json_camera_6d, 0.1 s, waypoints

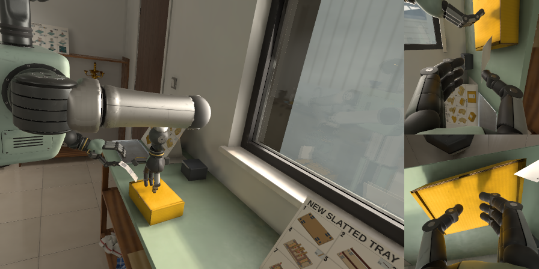R -210 219 1056, -17 92 36, -42 -40 82, 31, tips 0 -26 145, 23 22 146, 0 23 147, -23 24 147. L -372 108 1122, 83 41 38, -50 85 19, 34, tips 0 29 145, 23 -22 146, 0 -23 147, -23 -23 146. Base. Camera 669, 15 -94 -31
{"right": {"position": [-0.210, 0.219, 1.056], "rotation": [-0.891, 0.016, -0.453, -0.422, -0.396, 0.816], "gripper": 0.031, "thumb": [0.000, -0.026, 0.145], "index": [0.023, 0.022, 0.146], "middle": [0.000, 0.023, 0.147], "ring": [-0.023, 0.024, 0.147]}, "left": {"position": [-0.372, 0.108, 1.122], "rotation": [0.250, 0.346, -0.904, -0.500, 0.846, 0.185], "gripper": 0.034, "thumb": [0.000, 0.029, 0.145], "index": [0.023, -0.022, 0.146], "middle": [0.000, -0.023, 0.147], "ring": [-0.023, -0.023, 0.146]}, "base": [0.000, 0.000, 0.000]}

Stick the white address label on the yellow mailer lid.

{"right": {"position": [-0.218, 0.234, 1.057], "rotation": [-0.890, 0.015, -0.455, -0.423, -0.396, 0.815], "gripper": 0.031, "thumb": [0.000, -0.025, 0.145], "index": [0.023, 0.023, 0.146], "middle": [0.000, 0.023, 0.147], "ring": [-0.023, 0.023, 0.146]}, "left": {"position": [-0.379, 0.082, 1.147], "rotation": [0.184, 0.336, -0.924, -0.536, 0.822, 0.192], "gripper": 0.030, "thumb": [0.000, 0.025, 0.145], "index": [0.023, -0.022, 0.146], "middle": [0.000, -0.023, 0.147], "ring": [-0.023, -0.022, 0.147]}, "base": [0.000, 0.000, 0.000]}
